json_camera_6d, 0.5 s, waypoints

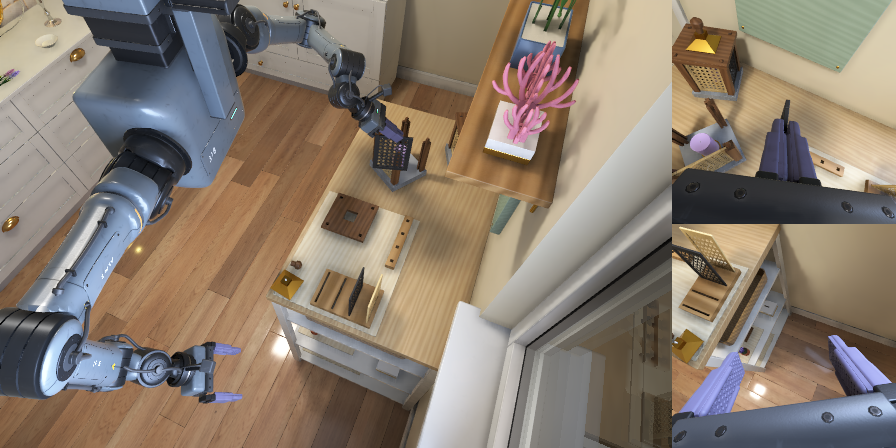R -238 350 947, 64 32 70, 15 84 -53, 94. L 181 -261 1197, 77 42 48, -12 84 -54, 4. Base. Camera 2045, -2 -54 -84
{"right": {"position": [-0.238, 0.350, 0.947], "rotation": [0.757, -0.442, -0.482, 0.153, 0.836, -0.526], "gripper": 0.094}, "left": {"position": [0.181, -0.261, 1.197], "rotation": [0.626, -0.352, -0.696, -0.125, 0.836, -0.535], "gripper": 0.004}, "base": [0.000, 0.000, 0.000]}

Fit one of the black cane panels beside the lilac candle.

{"right": {"position": [-0.238, 0.350, 0.947], "rotation": [0.757, -0.442, -0.482, 0.153, 0.836, -0.526], "gripper": 0.094}, "left": {"position": [0.276, -0.363, 1.275], "rotation": [0.563, -0.673, -0.480, 0.474, 0.738, -0.480], "gripper": 0.000}, "base": [0.000, 0.000, 0.000]}
